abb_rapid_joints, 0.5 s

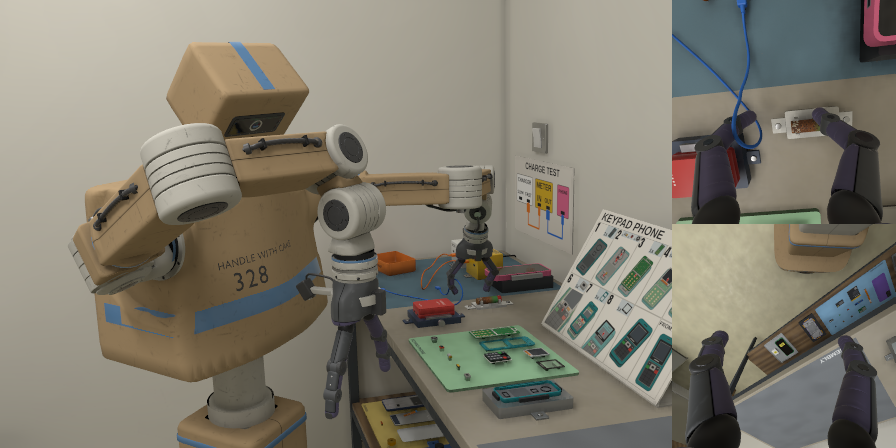R joints 121 23 -100 106 -84 26 83, 368 -177 187, 0 0 -100, 0 100 0, 126, tips 0 -74 146, 0 74 147. L joints 92 22 94 84 70 6 20, 216 686 46, -17 22 -96, 80 60 0, 66, tips 0 42 146, 0 -41 146. Torso joints 448. Base. Camera 781 -897 581, -51 84 -21, 86 51 -5
T_ROB_R: MoveAbsJ [121.3,22.5,-100.1,106.1,-83.9,26.2,82.6], vmax, fine, tool0;
T_ROB_R: g_MoveTo 126.1;
T_ROB_R: Set_thumb [0.0,-74.4,146.1];
T_ROB_R: Set_index [0.0,73.7,146.7];
T_ROB_L: MoveAbsJ [91.6,22.1,94.5,84.4,70.2,5.6,19.9], vmax, fine, tool0;
T_ROB_L: g_MoveTo 65.8;
T_ROB_L: Set_thumb [0.0,41.6,146.1];
T_ROB_L: Set_index [0.0,-40.8,146.3];
Set_torso [447.8];
Set_base [0.0,0.0,0.0];

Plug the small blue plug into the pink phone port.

T_ROB_R: Set_index [0.0,73.6,146.8];
T_ROB_L: MoveAbsJ [91.7,22.1,94.5,84.4,70.3,5.6,19.8], vmax, fine, tool0;
T_ROB_L: g_MoveTo 110.1;
T_ROB_L: Set_thumb [0.0,66.8,148.4];
T_ROB_L: Set_index [0.0,-67.8,148.6];
Set_base [-0.2,-0.1,0.0];
